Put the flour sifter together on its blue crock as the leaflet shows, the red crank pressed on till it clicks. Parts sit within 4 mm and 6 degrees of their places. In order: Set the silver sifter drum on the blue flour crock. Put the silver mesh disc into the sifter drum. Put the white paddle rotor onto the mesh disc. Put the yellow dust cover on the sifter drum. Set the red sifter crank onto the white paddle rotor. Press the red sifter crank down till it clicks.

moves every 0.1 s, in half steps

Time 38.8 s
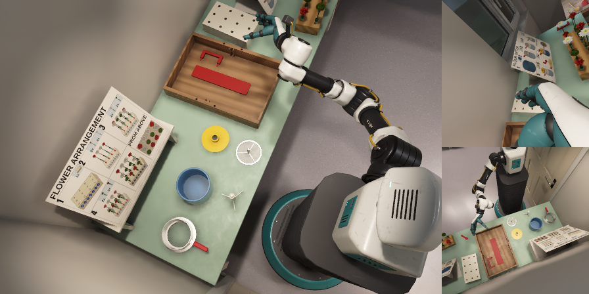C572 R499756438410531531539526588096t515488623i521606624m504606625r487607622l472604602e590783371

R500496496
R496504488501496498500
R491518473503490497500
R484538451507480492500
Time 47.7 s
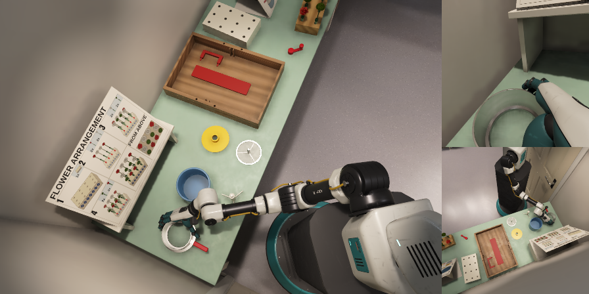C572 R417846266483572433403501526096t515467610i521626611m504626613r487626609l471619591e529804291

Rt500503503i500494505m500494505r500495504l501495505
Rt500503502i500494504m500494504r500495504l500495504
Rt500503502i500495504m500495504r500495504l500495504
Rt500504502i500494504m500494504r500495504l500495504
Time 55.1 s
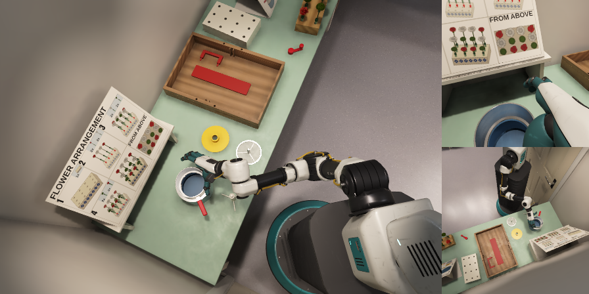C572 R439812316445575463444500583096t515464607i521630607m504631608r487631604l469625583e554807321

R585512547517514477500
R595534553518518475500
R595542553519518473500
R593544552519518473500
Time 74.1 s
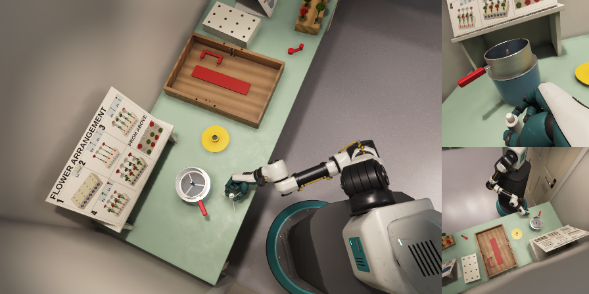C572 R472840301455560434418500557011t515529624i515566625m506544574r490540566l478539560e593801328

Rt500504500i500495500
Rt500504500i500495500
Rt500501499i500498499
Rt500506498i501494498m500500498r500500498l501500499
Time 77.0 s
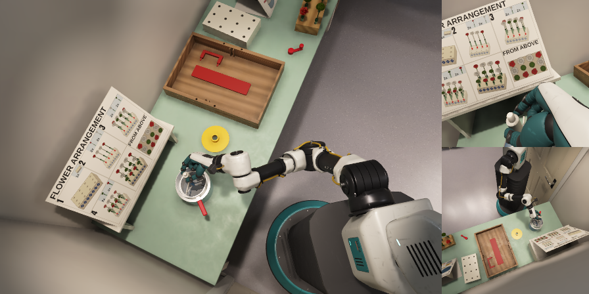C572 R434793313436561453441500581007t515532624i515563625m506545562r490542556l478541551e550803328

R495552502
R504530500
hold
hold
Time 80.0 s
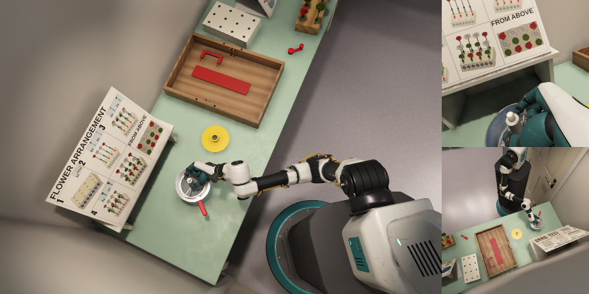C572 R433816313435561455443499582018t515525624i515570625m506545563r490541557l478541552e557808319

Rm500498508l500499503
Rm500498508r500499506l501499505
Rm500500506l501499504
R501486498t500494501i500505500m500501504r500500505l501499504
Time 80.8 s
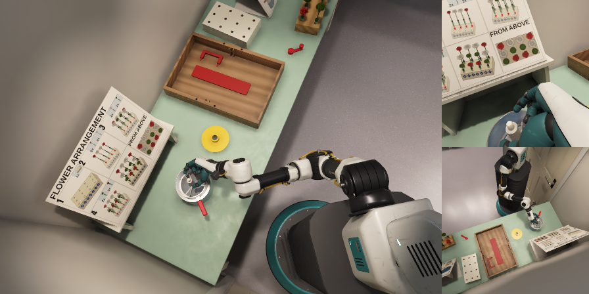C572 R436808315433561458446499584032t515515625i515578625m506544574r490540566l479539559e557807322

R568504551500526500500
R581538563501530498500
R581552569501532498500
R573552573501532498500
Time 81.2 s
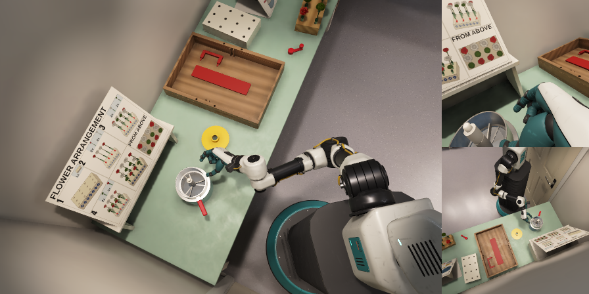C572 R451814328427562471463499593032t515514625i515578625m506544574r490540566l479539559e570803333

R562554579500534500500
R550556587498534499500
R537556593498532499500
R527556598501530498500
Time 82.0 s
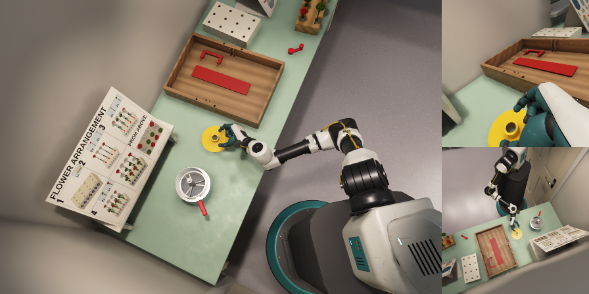C572 R462837365422563502502500600032t515514625i515578625m506544574r490540566l479539559e577793346

R504558534500518500500
R502540507500510500500
hold
hold
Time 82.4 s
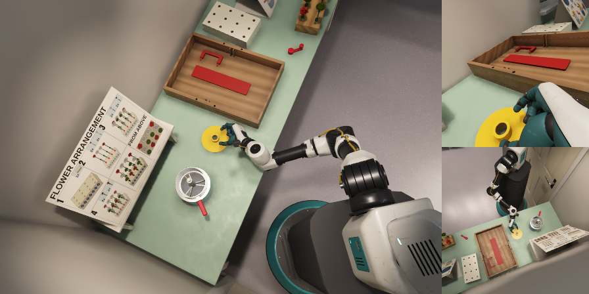C572 R462844368422563506508500600032t515514625i515578625m506544574r490540566l479539559e575798340

R499498497
hold
R496500499t500502500i500499500
R485510501500502500500t500507499i500495500m500500499r500500499
R472524500t500502500i500499500m500500501r500500499
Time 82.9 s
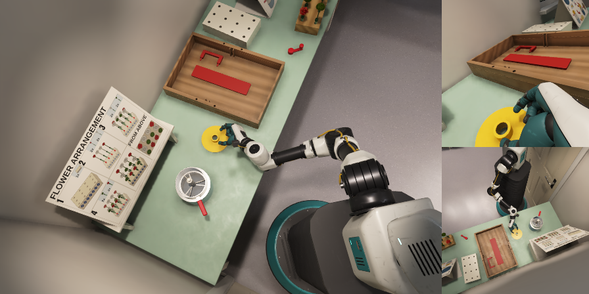C572 R461845368422563507509500600027t515518625i515576626m506544574r490540566l479539559e574798339

R464532499m500500501r499500500
R464532499i500501500m500500501r500500501
R472526500t500499500
R481520499
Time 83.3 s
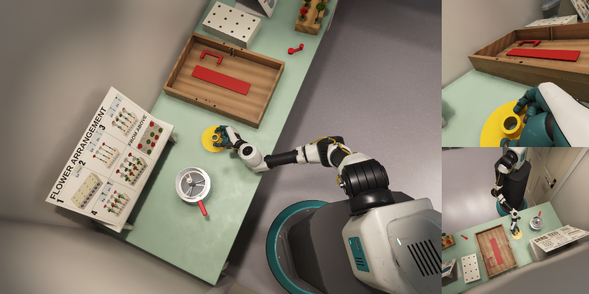C572 R455852368423563507509500600028t515517625i515577626m506543575r490540566l479539559e567802333

hold
R496502499
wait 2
Rl500500501
Rt499500499
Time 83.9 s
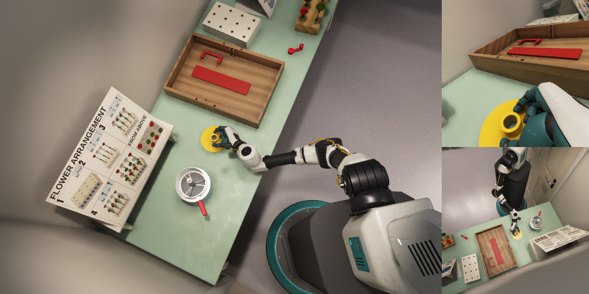C572 R454853368423563507509500600029t516517625i515577626m506543575r490540567l479539560e565803332

Rt499506500i500495500
Rt499505500
Ri500495500
Rt499505500i500495500
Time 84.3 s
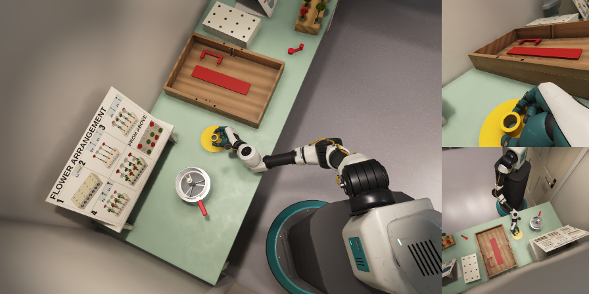C572 R454853368423563507509500600022t516521625i515572626m506543575r490540567l479539560e565803332

Rt499505500i500495500
Rt499505500i500494500
Rt499502499i500497499l500500499
Rt500507498i501492498m500500498r500500498
Rt500513496i501486496m500500497r500500497l501500497
Rt500512497i501489497m500500497
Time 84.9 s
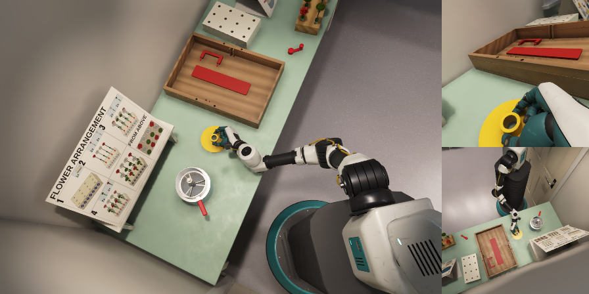C572 R454853368423563507509500600018t516524624i515569625m506544573r490540565l479539559e565803332

Rt500507499i501493499m500500497r500500497l501501497
Rt500508499i501493499m500500497r500500497l501500497
Rt500510498i501491498m500500497r500500497
Rt500508498i501492498m500500497r500500497l500500498
Rt500507499i501493499m500500497r500500497l500500498
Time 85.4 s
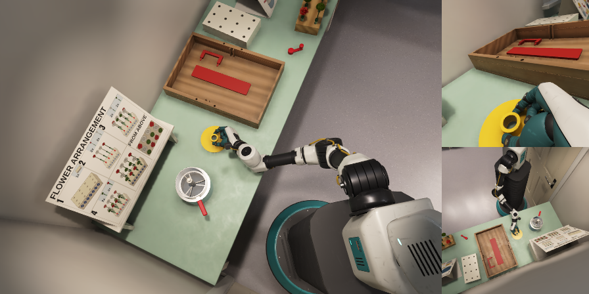C572 R454853368423563507509500600018t516524624i516569625m507544568r490540560l479539554e565803332

Rm500500497l500501498
Rm500500497r500501498
R501494498i500493498m500501498l500501499
R501478498
R499456497r499501499l500501499
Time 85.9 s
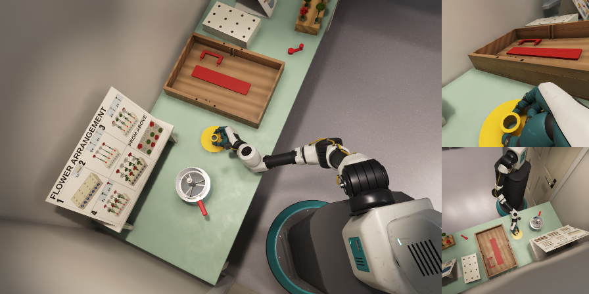C572 R454852368423563507509500600018t516524625i515569625m507544565r491541558l479540552e566803333

R498424495
R497404490500498500500
R494394483500494500500t500509498i501491498m500500499r500501499
R490392475500490500500t501511498i502490498
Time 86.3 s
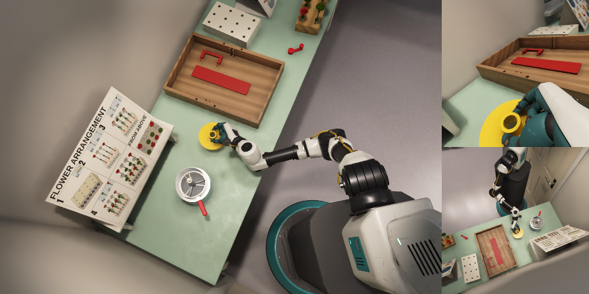C572 R454836367422563506508500600018t515524625i515569625m507545564r490542557l479541552e568798340

R486392465500486500500t501512497i502488497r500501499l500501499
R481396454500484500500t501514497i502487497m500500499r500501499
R476402440500478500500t501515496i502485496
R471412429500474500500t501516496i502484496
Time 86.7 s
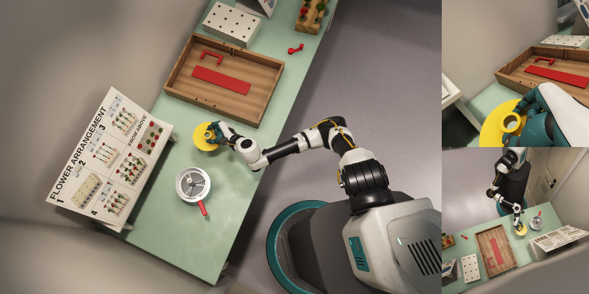C572 R450817359422563497497500600018t515524624i515569625m507545563r490543556l478542551e567792348

R467422417500470500500
R464432409500466500500
R461442400500462500500
R458448396502460501500
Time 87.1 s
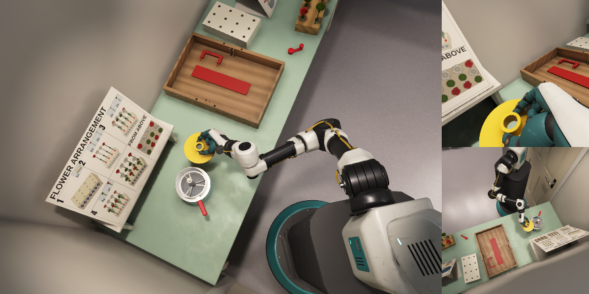C572 R444804342425563481476500597017t515525624i515569625m507545563r490543556l478542551e562794345

R457452394500460500500
R457454394500460500500
R460468397500462500500
R464486407500464500500
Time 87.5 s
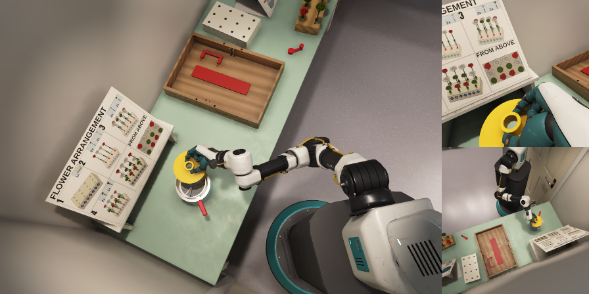C572 R436796321432563463452500588017t515525624i515569625m507545563r490543556l478542551e552802331

R476514440500476500500
R491530473
R502530494
R504512500t501510498i501489498
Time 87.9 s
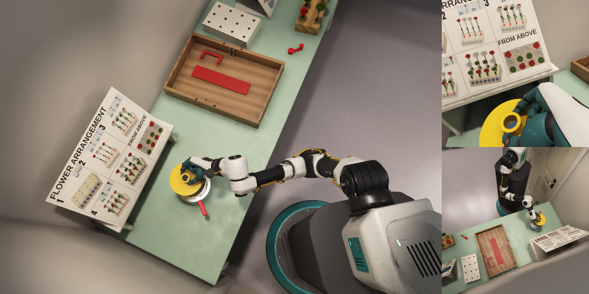C572 R433801313437563456443500582017t515525624i515569625m507545563r490543556l478542551e551805324

Rt501506499i500493499
Ri501493499
Rm500500501r500500501l500499501
R501500498
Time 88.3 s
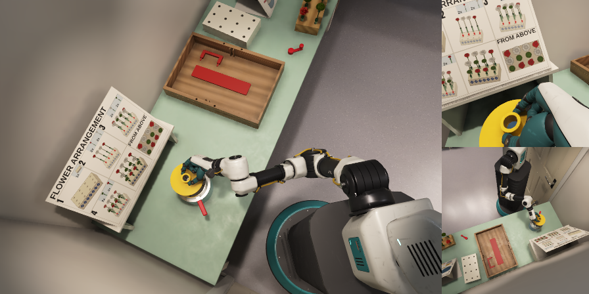C572 R433801314437563456443500582018t516524624i515570626m507545563r490543556l478542551e551805324

R503504497
R505518498
R505534498
R503548497
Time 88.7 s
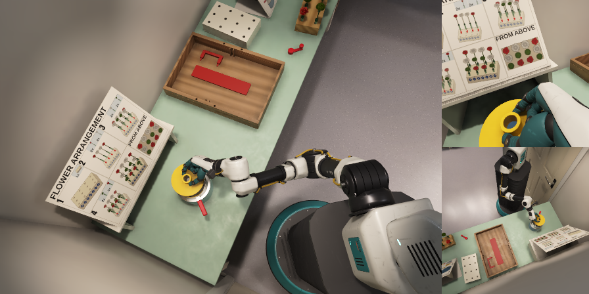C572 R434804314437563456443500582018t516524624i515570626m507545564r490543557l478541552e553806323

R501550496
R501542498501500503500
R501528498
R501512498
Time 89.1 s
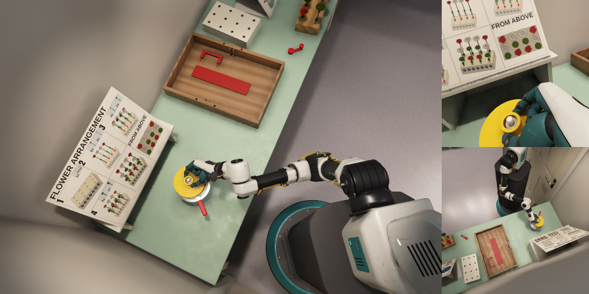C572 R434813314436563456443499582018t516524624i515570626m507545564r490543557l478541552e556807320

hold
R501498498
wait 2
R501502498
R503510499
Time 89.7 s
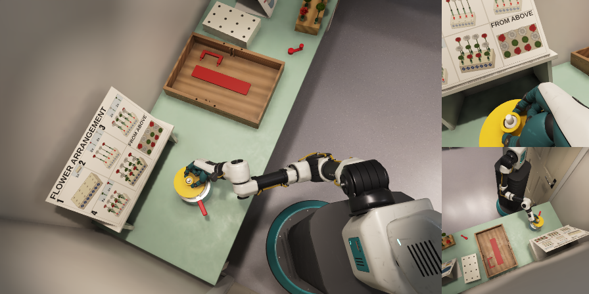C572 R434814314436563456443499582018t516524624i515570626m507545564r490543557l478541552e556808320

R503516499501500498500
R503516499
hold
hold
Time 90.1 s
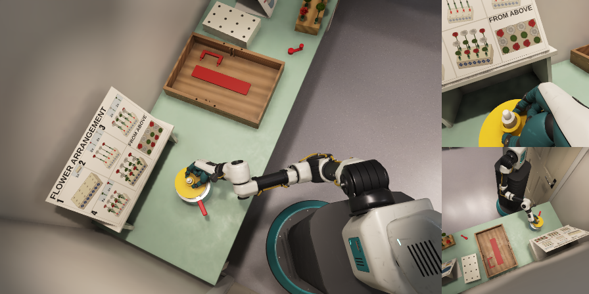C572 R434817314436563456443500582018t516524624i515570626m507545564r490543557l478541552e557808319

hold
Rt500503499i500496499
Rt499500500i499500500
Rt500498500i500502500
Rt500496500i500505500
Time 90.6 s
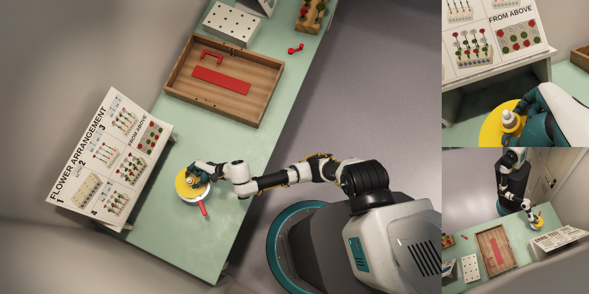C572 R434817314436563456443500582021t516522625i515571626m507545564r490543557l478541552e557808320

Rt500491500i500510500m500499503r500500502l500500502
Rt499490500i500510500m500499506r500498504l501498503
Rt499491500i500509500m500500506r500499504l501498503
Rm500500506r500498506l501499503
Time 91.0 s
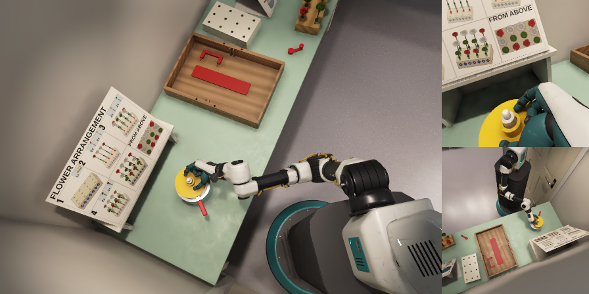C572 R434817314436563456443500582035t516513625i515581626m507544570r490541561l479539555e557808320

Rm500500505r500499505
R501488498t499502500r500499504l500500504
R501470498t499510499i500492499m500500501r500500501l500500502
R503444499t500517498i501485498m500500497r500500497l500500499
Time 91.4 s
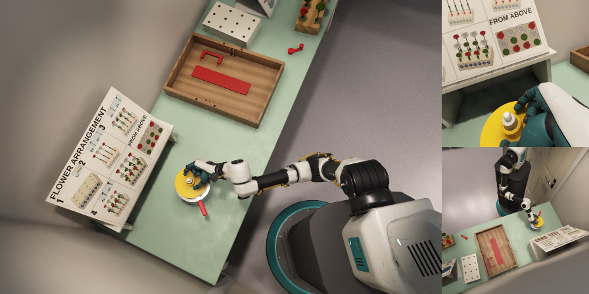C572 R434814314436563456443500582029t515517624i515578625m507544574r490540565l478539558e557808320

R507420498t501518497i501484498r500500497l501501497
R533426498t500494501i500504501m500500501r500500501l500500502
R574458498501498503500r500500502l501499503
R607492493501496503500i499510501
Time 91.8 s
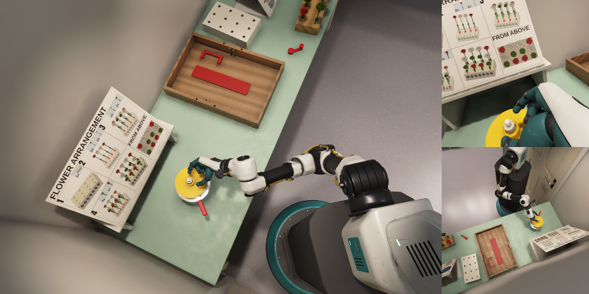C572 R443804314436563456443499582028t515517625i516577626m507544574r490540565l479539559e559805327

R619502485499492502500r500500501l500500501
R607498476497490501500t500499500
R585496474496490499500
R551496479
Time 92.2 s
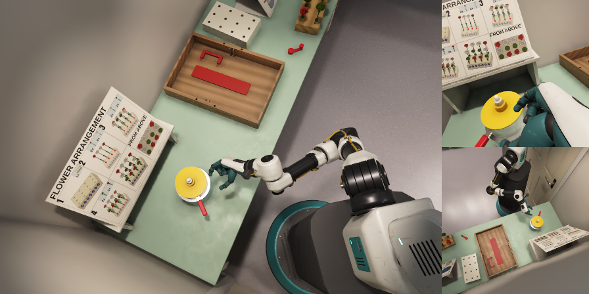C572 R462804311438562452438500579032t515515625i515579625m507544574r490540566l478539560e578798339

R522498487
R503500493500498500500
hold
hold
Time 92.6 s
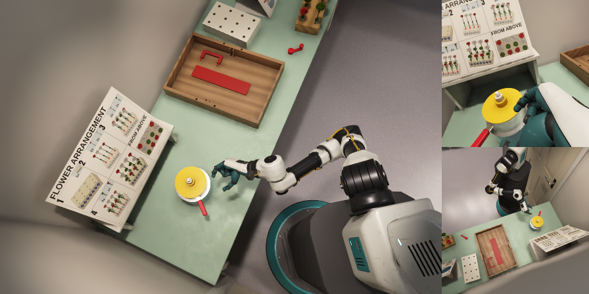C572 R463804310439562451437500578032t515515625i515579625m507544574r490540566l478539560e581797341

R499498497
B499498497
B498493491
B497488485
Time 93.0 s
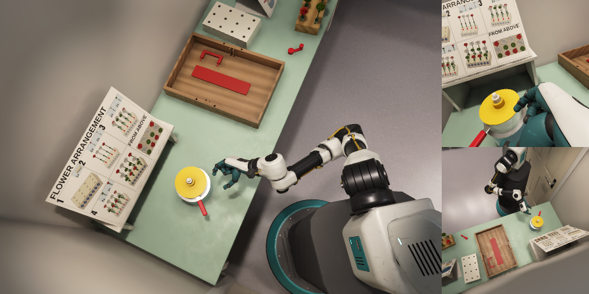C572 R465804313438562452439500579032t515515625i515579625m507544574r490540566l478539560e582796342

B496483479
B494479472
B492474466
B491471461
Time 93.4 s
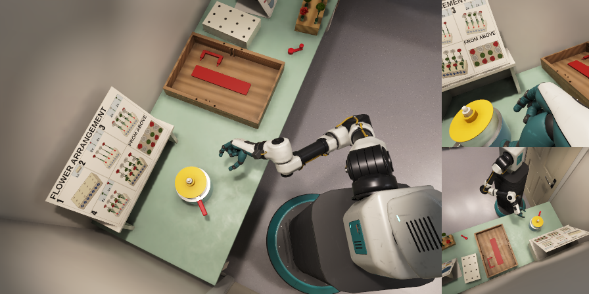C572 R471804332435562457445500584032t515515625i515579625m507544574r490540566l478539560e590796351

B489467456
B488464451
B488461448
B487458444
